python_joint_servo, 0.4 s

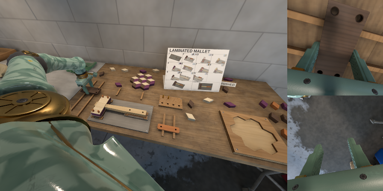R joints 117 83 -121 118 -122 96 -85, 372 -415 147, 0 0 -100, 100 0 0, 48. L joints 76 88 -108 55 132 -70 101, 271 736 30, -1 0 -100, -85 -52 0, 58. Torso joints 357. Base. Camera 119 54 555, 52 46 -72, 67 -75 0
right.servo_j([2.041, 1.455, -2.104, 2.054, -2.127, 1.684, -1.490])
right.gripper.move(0.048)
left.servo_j([1.328, 1.529, -1.883, 0.952, 2.310, -1.222, 1.770])
left.gripper.move(0.058)
torso.move(0.357)
base.move(0.000, 0.000, 0.000)

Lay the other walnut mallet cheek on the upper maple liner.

left.servo_j([1.428, 1.679, -1.744, 1.189, 2.156, -1.413, 1.855])
left.gripper.move(0.048)
